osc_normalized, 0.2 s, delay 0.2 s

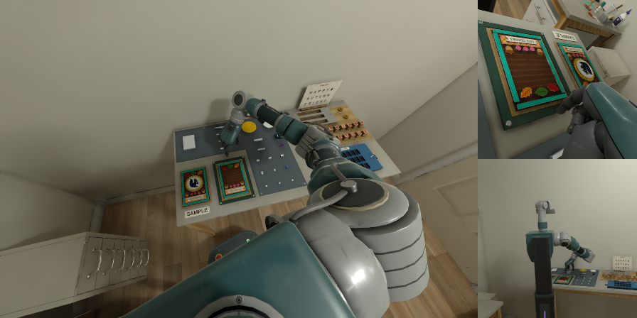R 491 -198 38, -1 1 -100, -46 89 2, 45, tips 15 6 125, 15 89 126, 7 43 74, -10 40 66, -21 39 60. Base. Head -28 60. Camera 112 -35 667, 43 -23 -87, -46 -89 0

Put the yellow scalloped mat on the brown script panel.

[0.065, -0.105, 0.001, 0.005, 0.007, -0.220, 0.17, 0.000, 0.008, 0.001, 0.000, -0.001, 0.002, 0.000, 0.000, -0.008, 0.000, 0.003, -0.007, -0.001, 0.003, -0.008, 0.000, 0.000, 0.000, 0.000, 0.000]
